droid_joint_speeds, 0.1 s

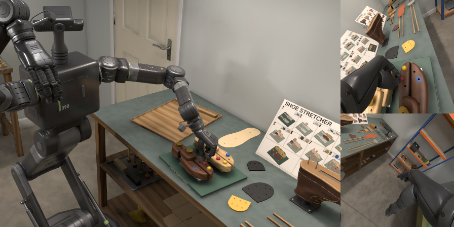R joints 128 48 -64 82 -94 115 -147, 422 -306 578, 0 0 -100, 100 0 0, 96, tips 15 -12 123, 21 106 124, 4 106 125, -13 107 122, -28 104 102. L joints 72 60 -78 100 46 -66 63, 542 333 104, 0 0 -100, -97 -26 0, 0, tips 15 -41 123, 17 -53 125, 6 -44 66, -10 -40 59, -21 -40 54. Torso joints 303. Base. Camera 1285 -775 1022, -58 67 -47, 73 68 6

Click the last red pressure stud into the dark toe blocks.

[0.00, 0.00, 0.00, 0.00, 0.00, 0.00, 0.00, 0.00, 0.000, 0.000, 0.000, 0.000, 0.000, 0.000, 0.000, 0.000, 0.000, 0.000, 0.000, 0.000, 0.000, 0.000, 0.000, -0.03, -0.01, -0.01, -0.01, -0.03, 0.02, 0.02, 1.00, 0.000, 0.000, 0.000, 0.000, 0.000, 0.000, 0.000, 0.000, 0.000, 0.005, -0.005, 0.013, 0.000, 0.000, 0.000, 0.000, 0.000, 0.000, 0.00]
